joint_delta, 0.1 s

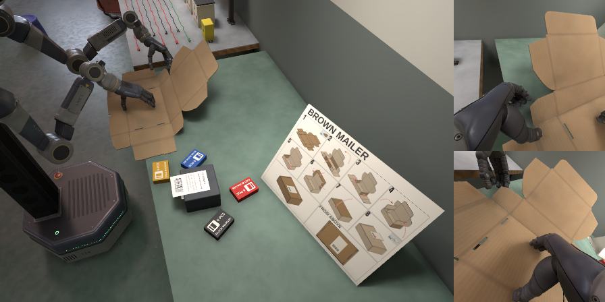R joints -8 19 -29 103 -13 -89 34, 472 -29 15, 3 0 -100, 100 0 3, 96, tips 15 -10 123, 21 106 124, 4 106 125, -13 106 122, -28 104 102. L joints 10 42 4 65 38 -86 1, 610 161 46, -18 -62 -76, -98 11 15, 62, tips 15 -8 125, 21 -85 125, 4 -85 125, -12 -86 122, -28 -88 110. Torso joints 500. Base. Camera 517 -1041 838, 21 61 -77, 94 -33 0

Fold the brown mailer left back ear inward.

R503498503490511499496490t501502500i500500500m500497501r500500500l500500500 L487448496600497482523501t500500500i500499500m500499500r500499500l500498499 B500500500
